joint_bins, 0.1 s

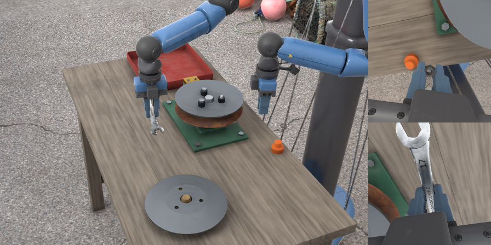R joints -22 37 49 0 -86 -59, 599 -10 134, -1 0 -100, 99 -17 -1, 17. L joints -31 -22 123 0 -101 10, 265 104 139, -1 0 -100, -36 -93 1, 16. Torso joints 805. Base. Camera 971 1186 994, -30 -75 -58, -93 37 1

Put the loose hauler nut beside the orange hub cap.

128 128 128 128 128 128 0 129 126 129 128 130 119 0 128 128 128 128
